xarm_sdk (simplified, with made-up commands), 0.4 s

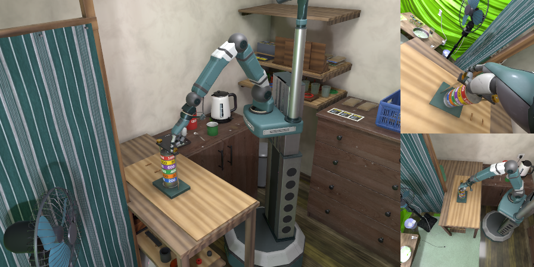R 546 211 284, -8 -4 -100, 92 38 -9, 0, tips 33 78 95, 34 113 120, 5 40 64. Base. Camera 659 1692 1116, -13 -88 -46, -98 17 -5
arm.set_servo_cartesian([546.0, 210.7, 284.1, -174.7, 0.3, 112.2])
arm.set_gripper_position(0)
arm.move_thumb(32.7, 77.9, 94.8)
arm.move_index(33.6, 113.1, 119.9)
arm.move_middle(5.5, 40.0, 64.0)
base.move(0.0, 0.0, 0.0)

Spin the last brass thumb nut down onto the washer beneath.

arm.set_servo_cartesian([543.9, 193.4, 284.3, -174.7, 0.2, 110.3])
arm.move_thumb(32.9, 78.3, 94.9)
arm.move_index(26.6, 113.8, 119.5)
arm.move_middle(5.4, 39.8, 64.6)
